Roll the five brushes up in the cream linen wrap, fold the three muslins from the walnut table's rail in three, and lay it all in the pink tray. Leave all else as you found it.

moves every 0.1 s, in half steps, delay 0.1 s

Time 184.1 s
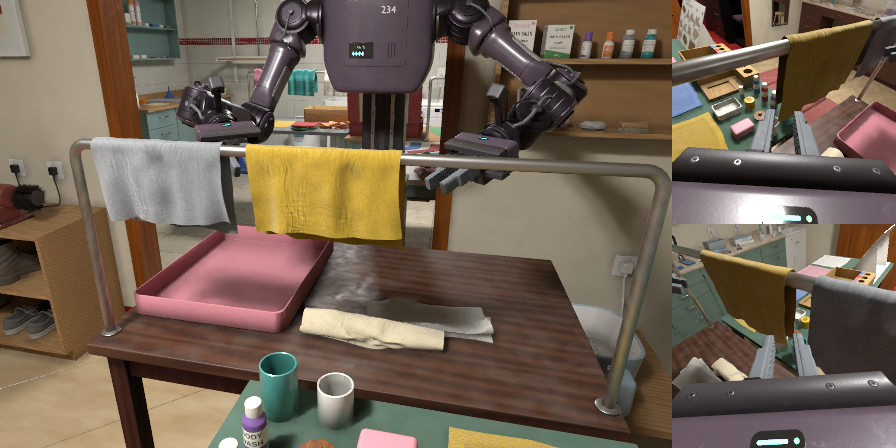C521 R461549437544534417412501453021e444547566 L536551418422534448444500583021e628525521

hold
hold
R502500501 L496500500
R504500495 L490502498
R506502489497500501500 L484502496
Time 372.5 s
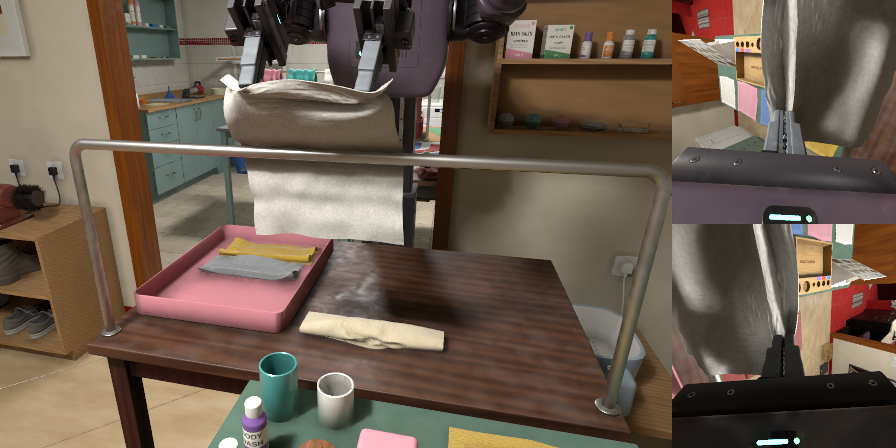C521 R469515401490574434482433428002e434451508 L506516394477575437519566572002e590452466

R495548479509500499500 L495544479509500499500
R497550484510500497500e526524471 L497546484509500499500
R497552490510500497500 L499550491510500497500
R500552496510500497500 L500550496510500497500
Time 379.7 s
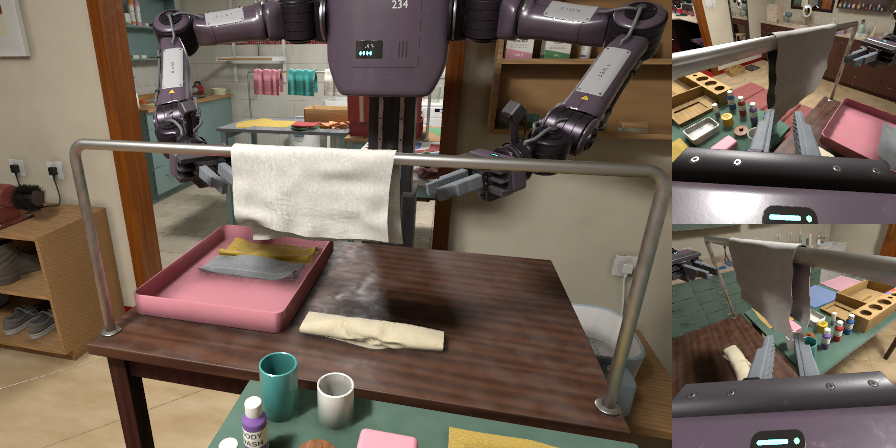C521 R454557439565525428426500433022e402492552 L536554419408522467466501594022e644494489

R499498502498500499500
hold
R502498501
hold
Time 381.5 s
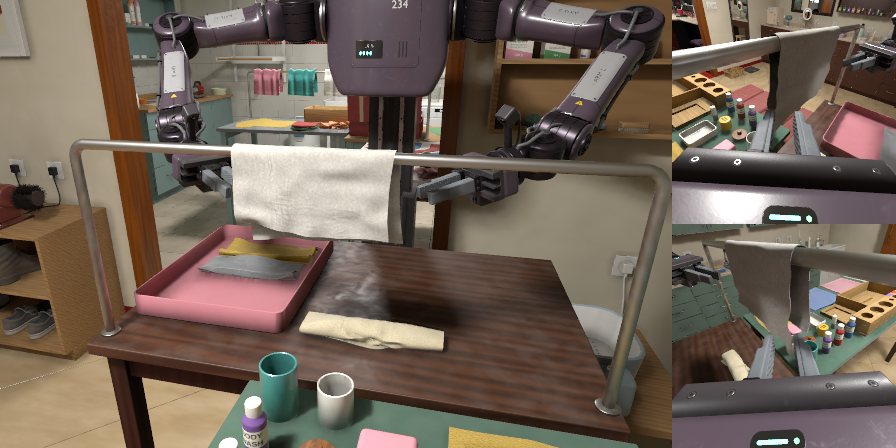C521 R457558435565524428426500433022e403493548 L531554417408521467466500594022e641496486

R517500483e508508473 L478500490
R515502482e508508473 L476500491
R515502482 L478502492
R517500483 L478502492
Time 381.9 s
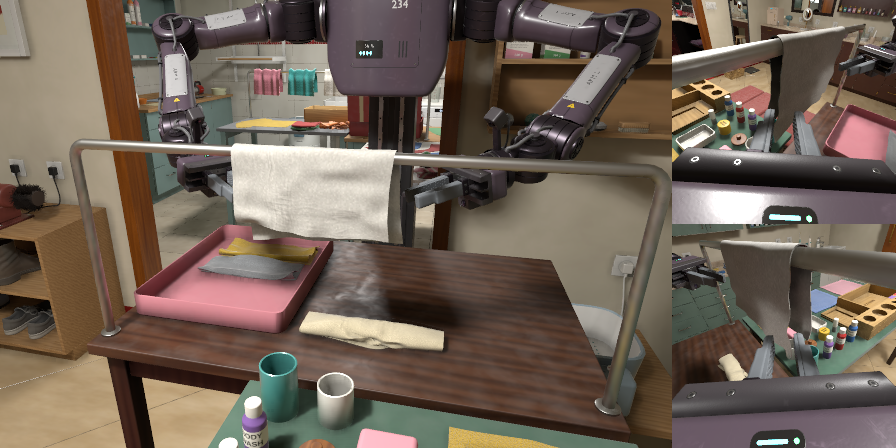C521 R460559431565523428426500433022e405494543 L526555414408521467466500594022e637497482

R517500483 L478500492
R517500483 L477500493
R521498484498500499500 L474500495e475502480
R520498486 L476500495
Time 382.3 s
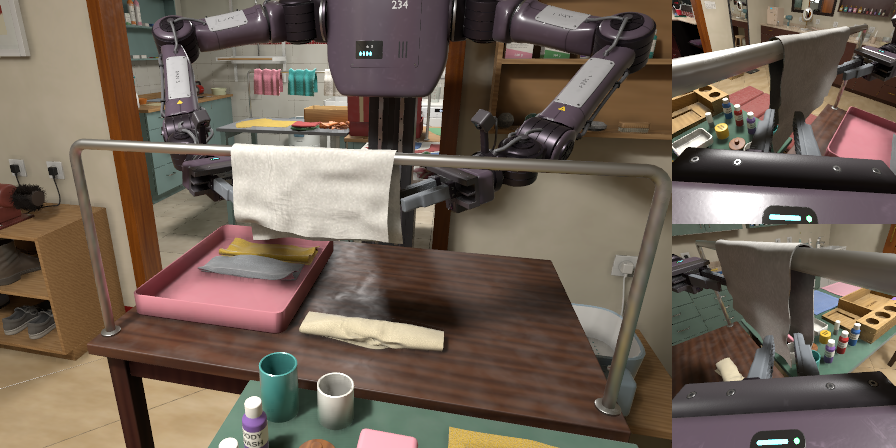C521 R464559426565523427426500433022e406496538 L521555412408521467466500594022e633499479

R517498489 L479498499
R513500494 L485498501
R511498498 L490498503
R507498498 L495498502
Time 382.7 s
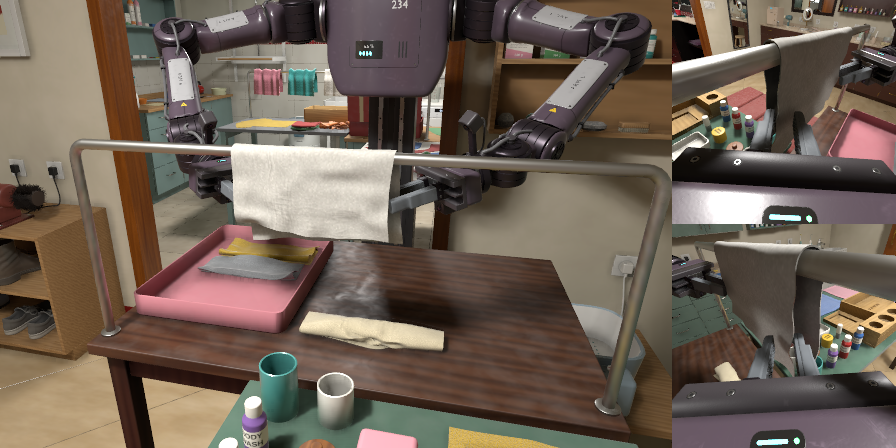C521 R467559424565522427426500433022e408497535 L516556411408521467466500594022e630499477

hold
hold
R501498503500500500494 L501498503500500500494
hold
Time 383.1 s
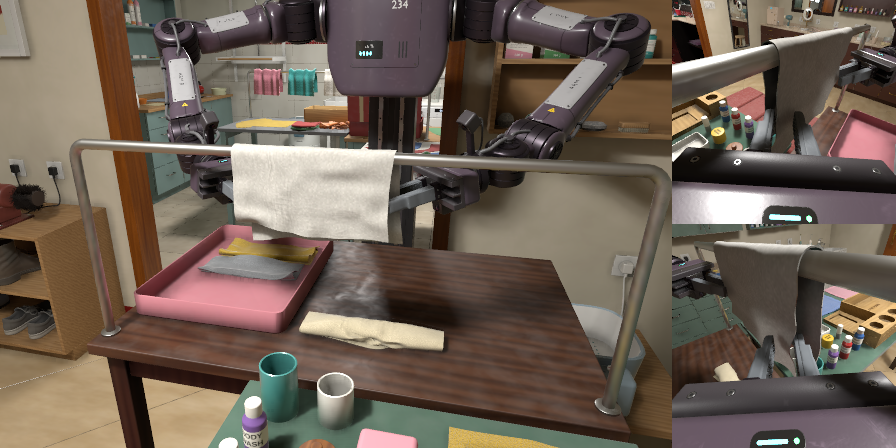C521 R468559423565522427426499433022e408497535 L516556411408521467466500594022e630500476

L502498501
R499498502
R499498502500500500495 L501498503500500500495
L501498503
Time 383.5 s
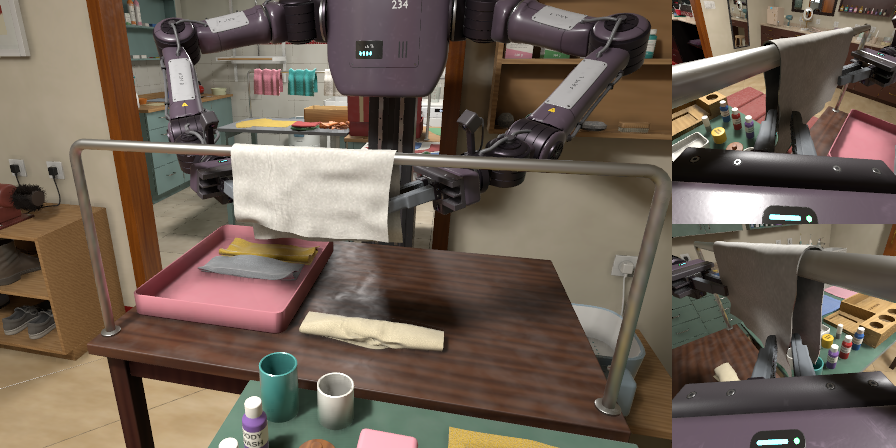C521 R468559423565522427426500433012e408497535 L516556411408521467466500594011e629500476

R499498502500500500496 L502498501
R498498499 L503498499500500500497
R498498499500500500495 L503498499500500500495
hold
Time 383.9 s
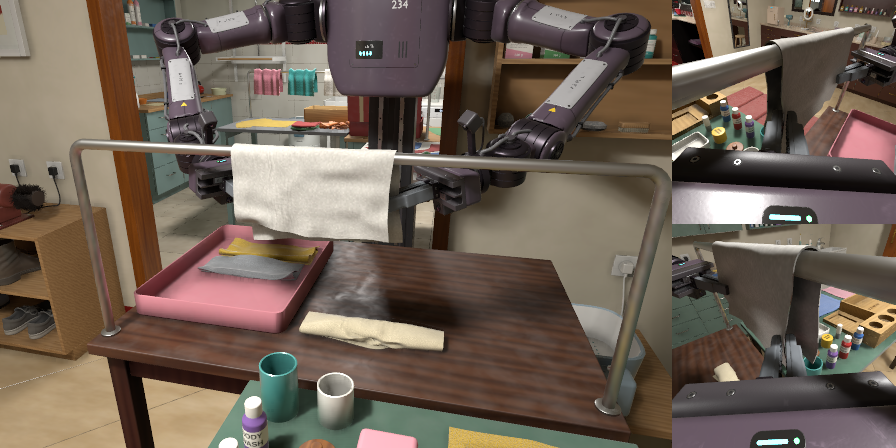C521 R467559423565522427426500433002e408497535 L516556410408521467466500594002e629500476

R499498502 L502498501
hold
R497498501 L502498501
hold
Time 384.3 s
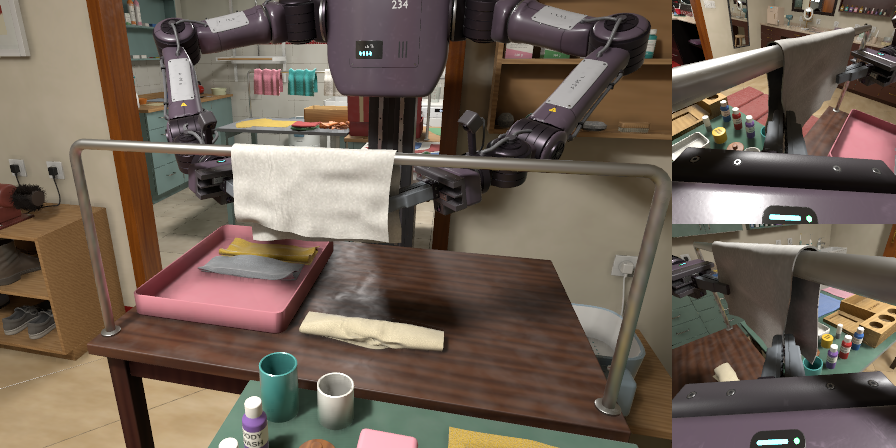C521 R467559423565522428426500433002e408497535 L516555410408521467466500594002e629500476

hold
hold
hold
hold
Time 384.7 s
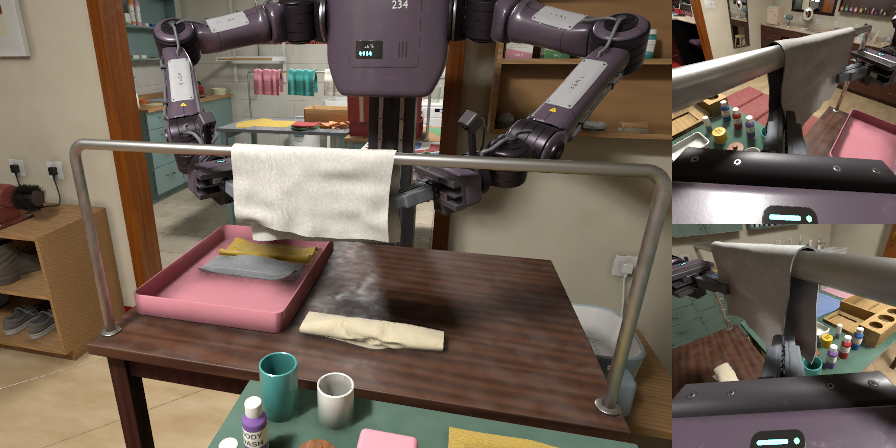C521 R467559422565522428426500433002e408497534 L516556410408521467466500594002e629500476

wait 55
L502498501500500500507
hold
hold
L503498503
L500498504498500499497
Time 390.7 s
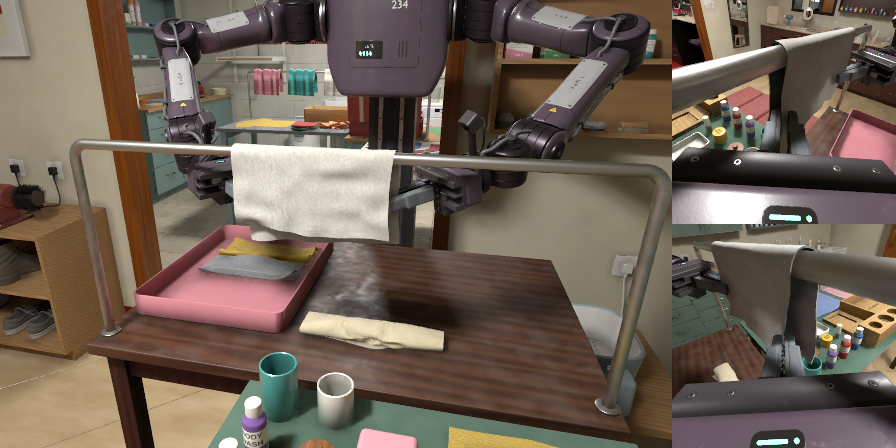C521 R467559422565522427426500433002e408497535 L516556409408521467466500594009e629500476

hold
hold
L501498503
hold
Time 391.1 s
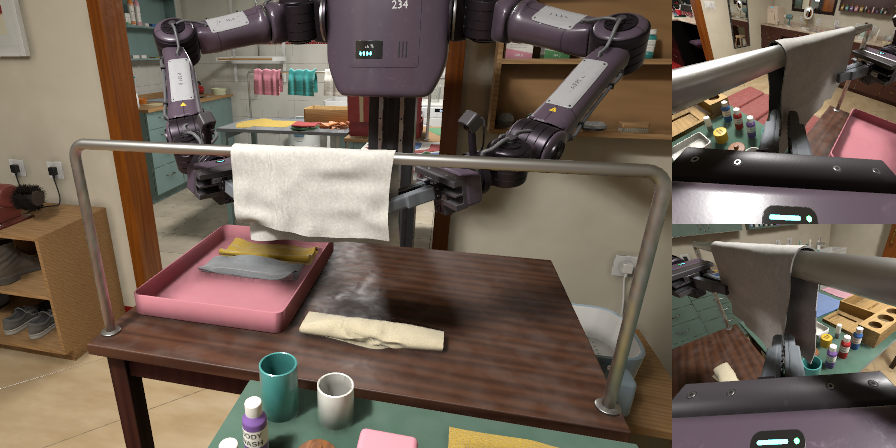C521 R467559423565522427426500433002e408497535 L516556410408521467466501594007e629499476

L501498503500500500507
hold
hold
hold
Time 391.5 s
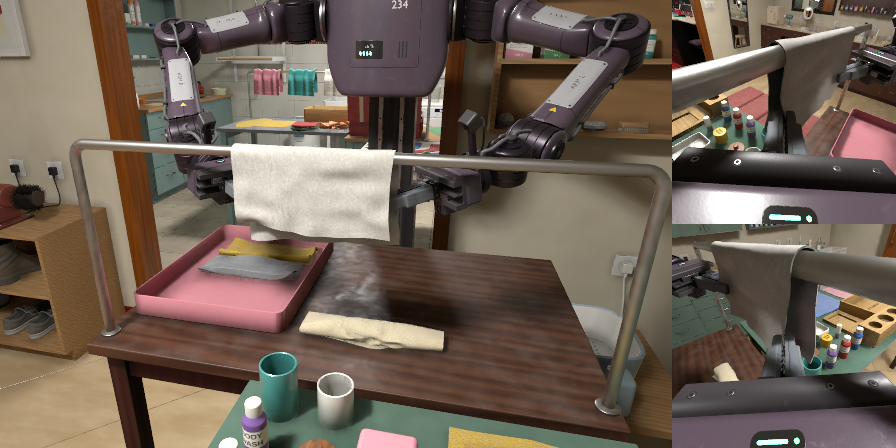C521 R467559423565522428426500433002e408497535 L516555410408521467466501594002e629499476

L501498503500500500497
hold
hold
hold
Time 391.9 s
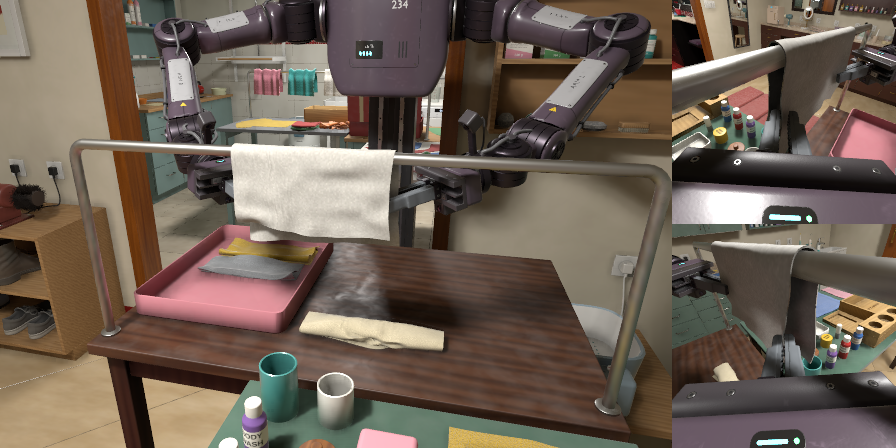C521 R467559423565522427426500433002e408497535 L516555410408521467466501594009e629499476

hold
L501498503499500502507
hold
L501498503500500500500
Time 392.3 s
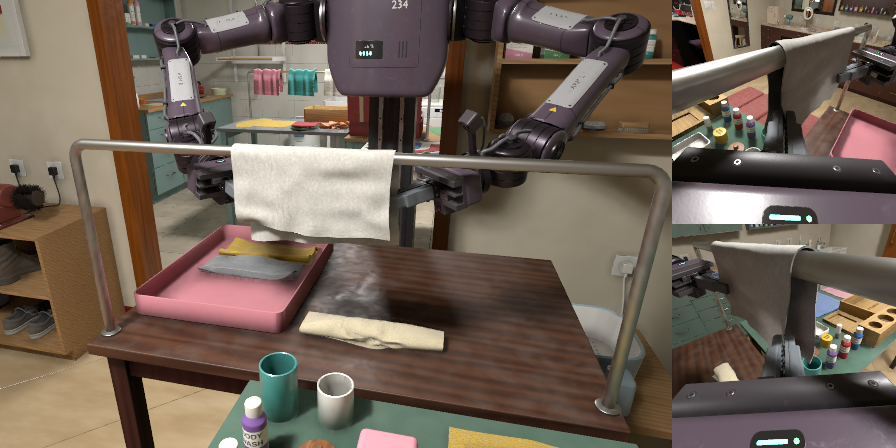C521 R467559423565522428426500433002e408497535 L516555410408521467466501594002e629500476

hold
hold
L501500503500500500497
hold
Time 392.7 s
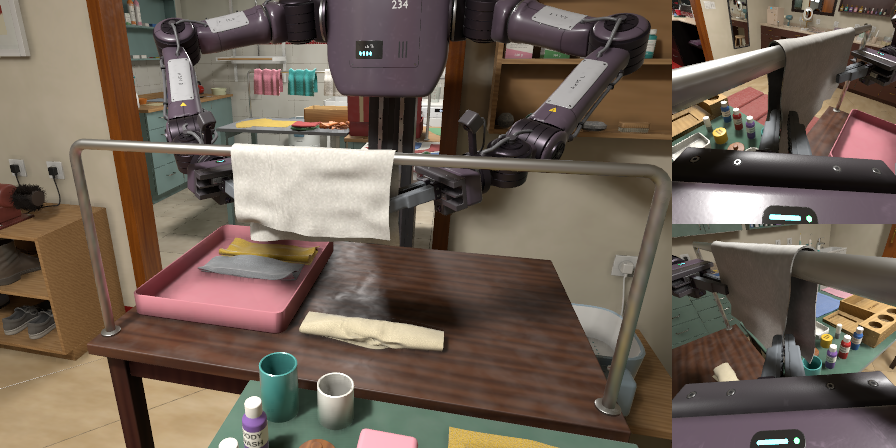C521 R467559423565522427426500433002e408497535 L516555410408521467466501594008e629500476

L501498503
hold
L501498503500500500507
hold
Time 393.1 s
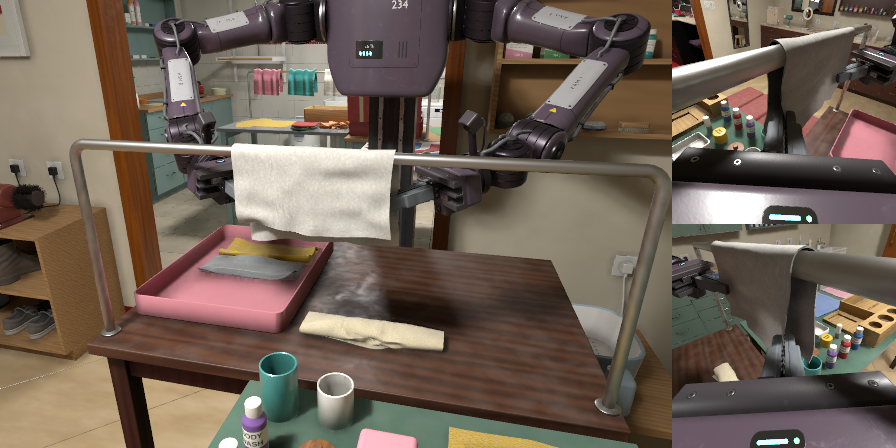C521 R467559423565522428426500433002e408497535 L516556410408521467466500594002e629500476

hold
hold
L501498503500500500497
hold
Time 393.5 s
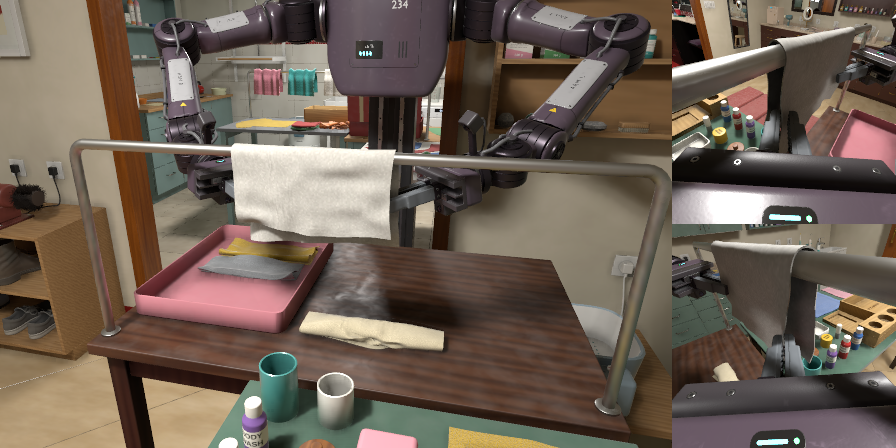C521 R467559423565522427426500433002e408497535 L516556410408521467466500594008e629500476

hold
L501498503500500500506
hold
hold
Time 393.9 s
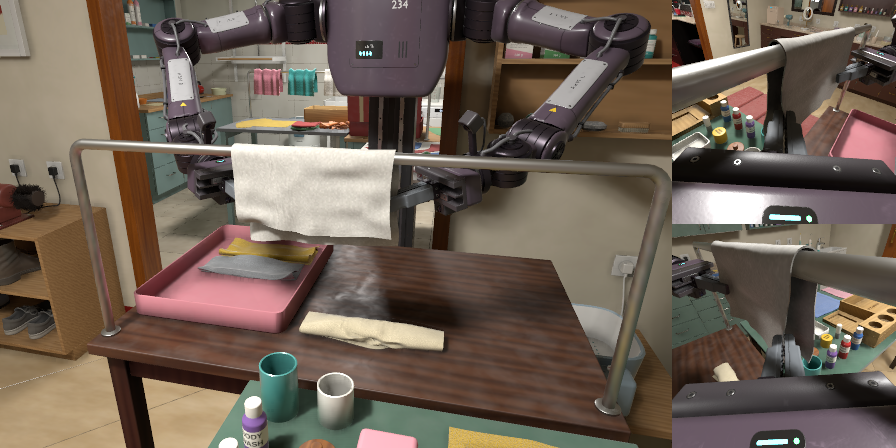C521 R467559423565522428426500433002e408497535 L516556410408521467466500594002e629500476

hold
L501498503500500500495
hold
hold
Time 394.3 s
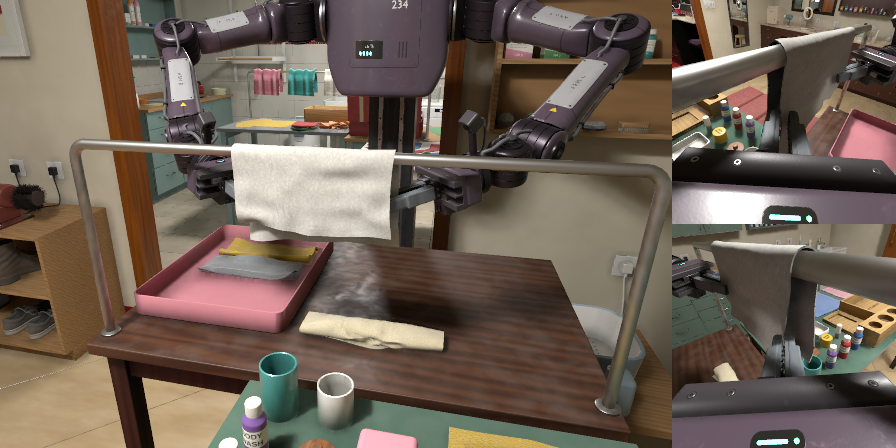C521 R467559423565522427426500433002e408497535 L516556410408521467466500594009e629500476

hold
hold
hold
hold
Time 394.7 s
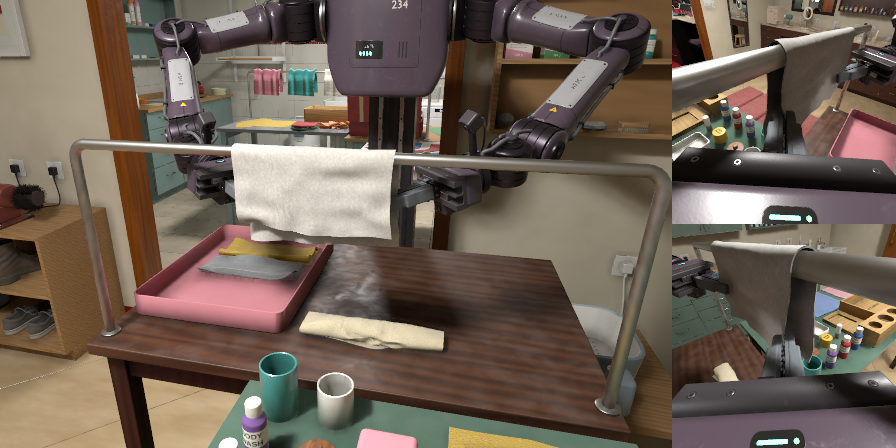C521 R467559423565522428426500433002e408497535 L516555410408521467466500594002e629500476

hold
hold
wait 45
R504488512 L504490512
R507478526 L507480526
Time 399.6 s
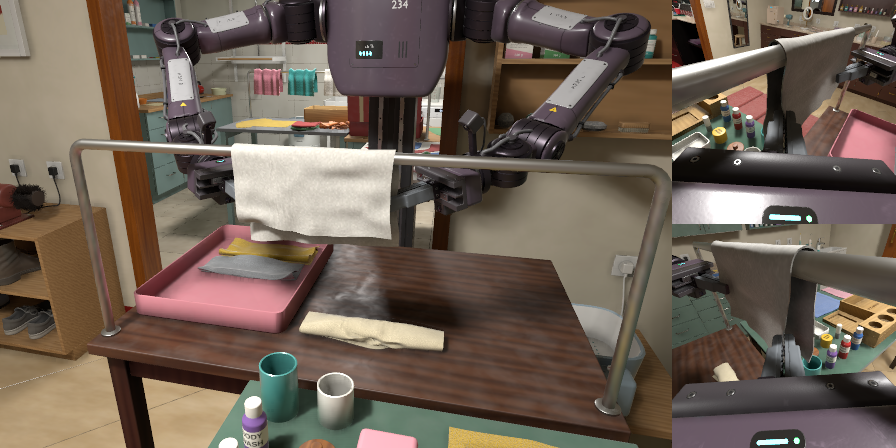C521 R467559423565522428426500433002e408497535 L516556410408521467466500594002e629500476

R510466540 L510468540
R511458549 L513462550501500498500
R511448551 L514454554500502496500
R511446551502498501500e486466544 L512450554500502496500
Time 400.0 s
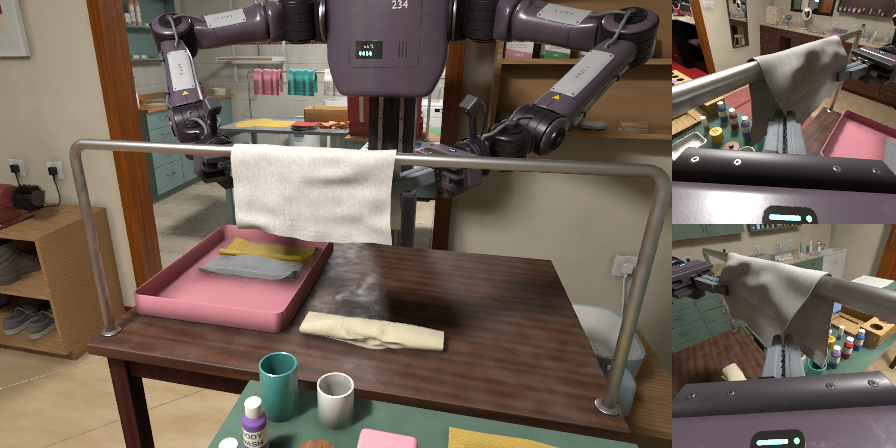C521 R469552430565522427425500433002e405493542 L518550417408522467466500594002e636496480

R509442548503496503500e488470549 L508448552501504496500
R508440548503494503500e490476554 L506446552501504496500
R505442549e492478555 L505444553501504496500
R502442552502494501500 L502446556501506496500
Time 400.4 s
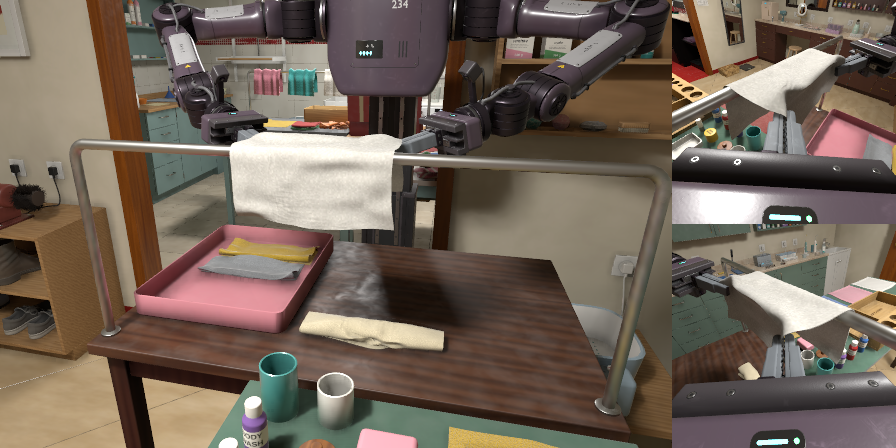C521 R470540441566525429427500432002e402487555 L520538429408525469468501595002e644490488

R498444555503494503500 L498448557501508498500
R496448556503494503500 L495450558501508498500e514478518
R493450557502492501500 L491452557501506496500
R490454556502492501500 L487458553503506497500
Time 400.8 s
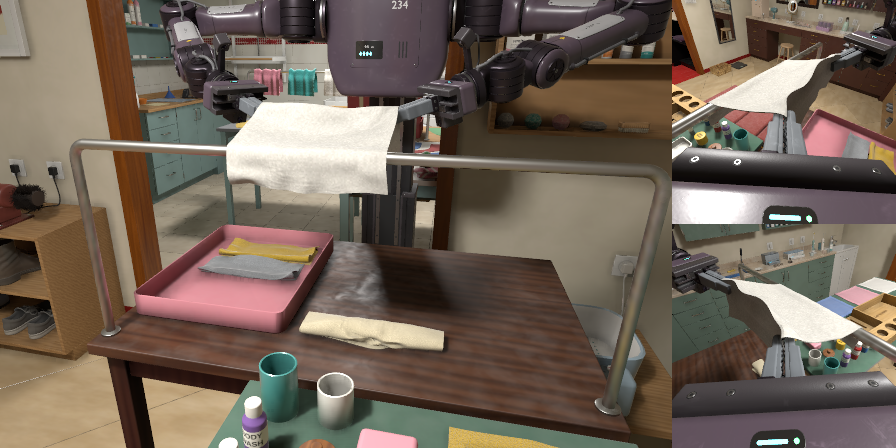C521 R470528452568527432429500429002e402484570 L520527441408528474473501596002e649485494

R479470550506494502500 L473474548505506498500
R467484543509496499500 L458490542508504497500
R450500537510498497500 L445504537511502498500
R439512532512498496500 L437514532514500497500
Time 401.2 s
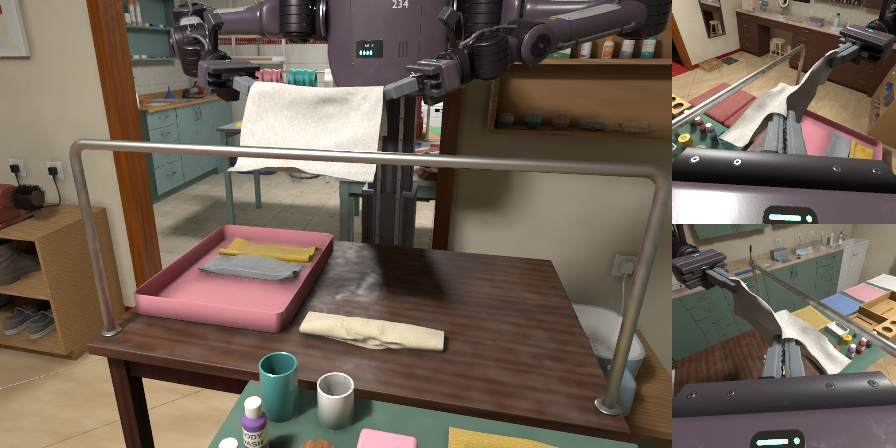C521 R465521464571530436432503426002e405484584 L514521452407531478476497597002e648484493

R435518531514498497500 L434520528514500497500
R434518528514500497500 L436520529513500499500e444500440
R436520529515500495500 L437520530513500499500e436500444
R438522528515500495500 L439522526514500497500e436508448
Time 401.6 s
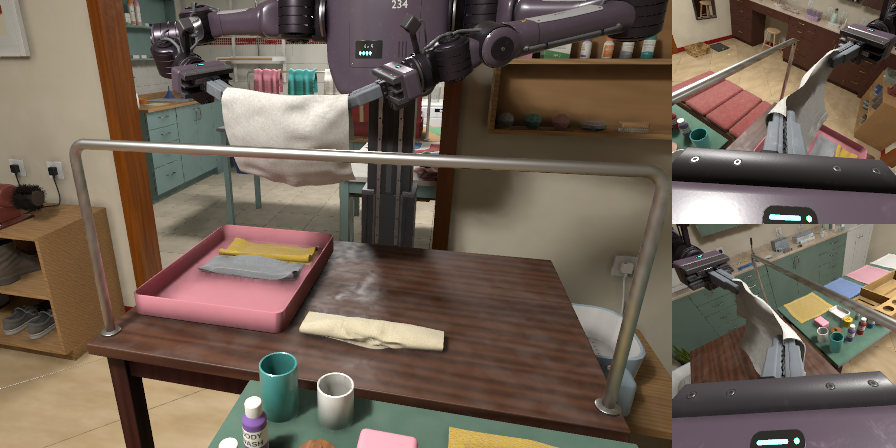C521 R450524470572534440433512427002e407485591 L499525458408535482476487596002e637485480

R441530520514498497500 L444532519516500497500
R444538511515498495500 L446542512516502497500
R448544502517498496500 L448546502516502497500
R451550499517498494500 L452550497519502496500
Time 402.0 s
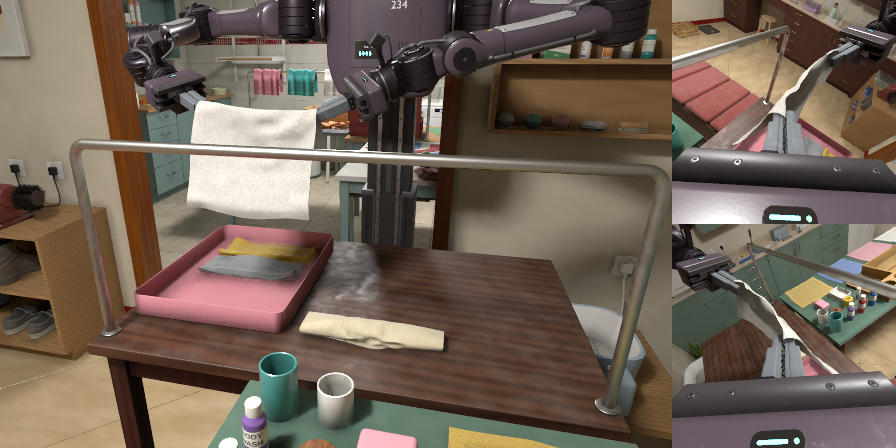C521 R436531474574538444434523428002e406484589 L485532462409539487476477594002e623488470

R452552497517498494500 L454552498518502498500
R451552499517500496500 L454552498518500498500e441522480
R453552499517500496500 L454552498518502498500
R454554498517498494500 L456552498516502497500
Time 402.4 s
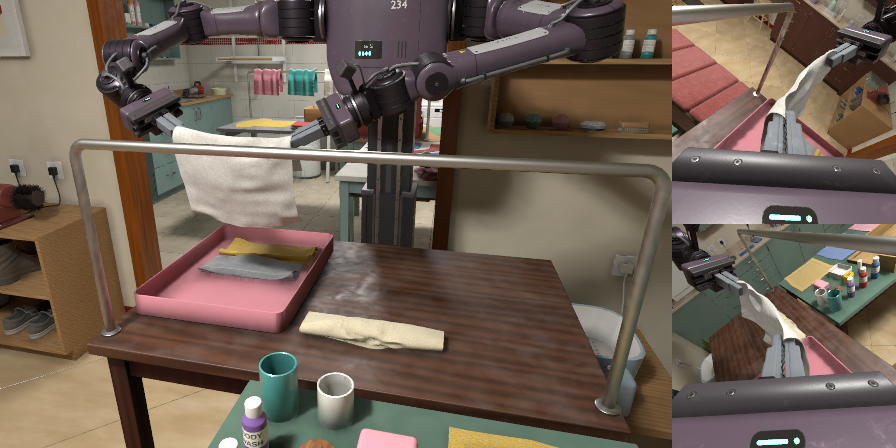C521 R425543474576541451437535431002e403484579 L473544461410542493476464590002e610494465

R461558496517498496500 L465560497516502497500
R471562493517498496500 L474564495516502497500
R481566493514498497500 L484566492514502497500
R489566496512498496500 L490566492511502498500e464530504
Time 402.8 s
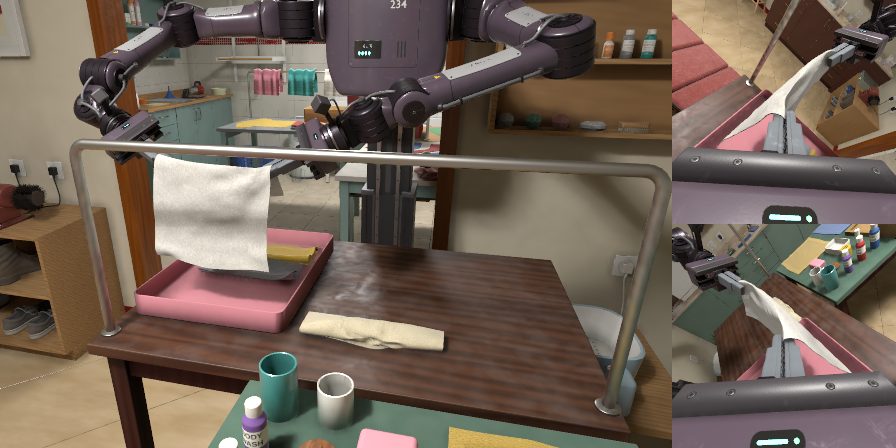C521 R415556472579544457440547435002e401486564 L464558460410545501477453585002e599502463

R493558497510498497500 L495560496509502499500e469524503
R494548498509498499500 L494548498507500498500
R496536499507500498500 L497534497507500498500
R498522499 L501522498
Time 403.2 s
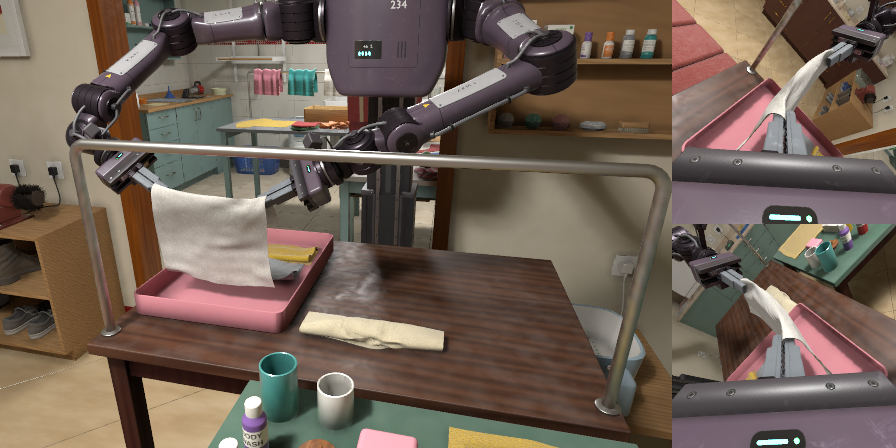C521 R412570471581545463442553438002e402491552 L462571458411546505478447582002e593507464

R502510501502500501500 L502510501
L503502503
hold
hold
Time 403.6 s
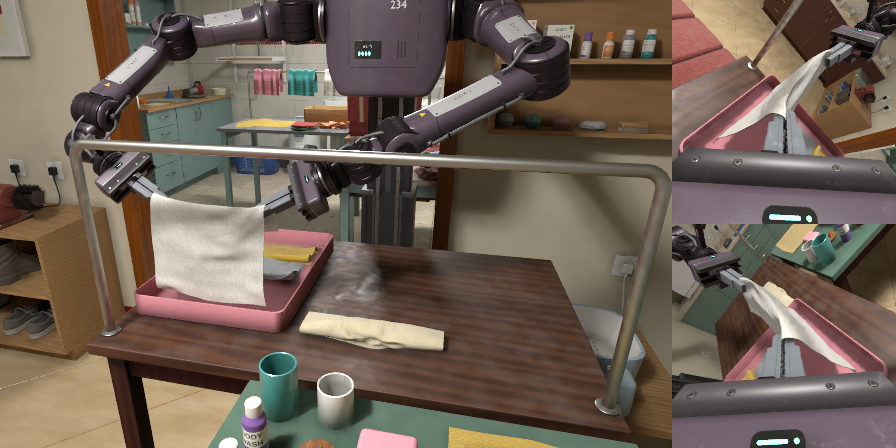C521 R412574471581545464442555439002e403492550 L461575458411546506478446581002e591509465

hold
hold
hold
L504498500
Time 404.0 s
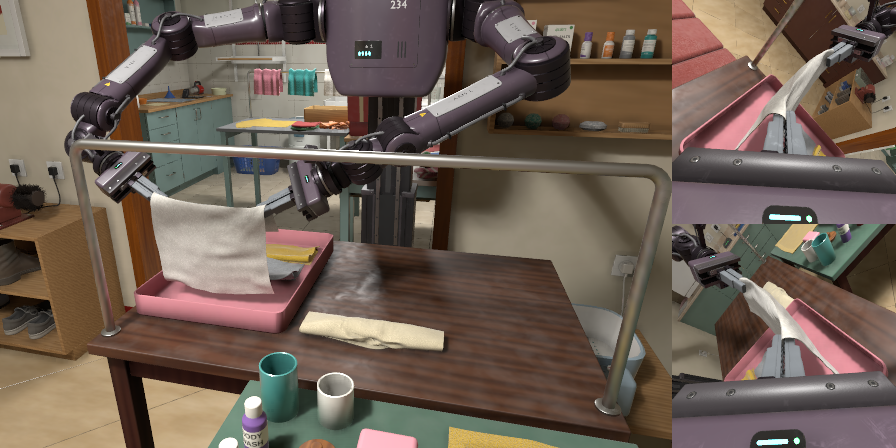C521 R412574471581545464442555439002e403492550 L461575458411546506478446581002e591509465

hold
hold
hold
hold
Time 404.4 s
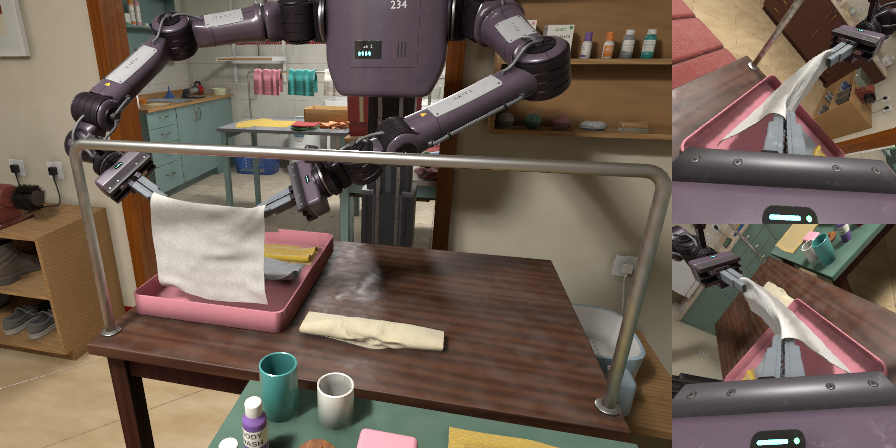C521 R412573470581545464442555439002e403492550 L461575458411546506478446581002e591509465

hold
hold
hold
hold
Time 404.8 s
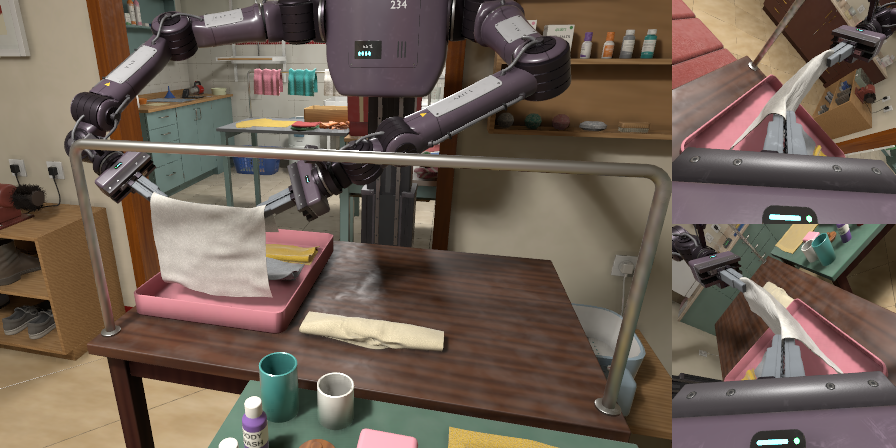C521 R412574470581545463442555439002e403492550 L461575457411546506478446581002e591509465

hold
hold
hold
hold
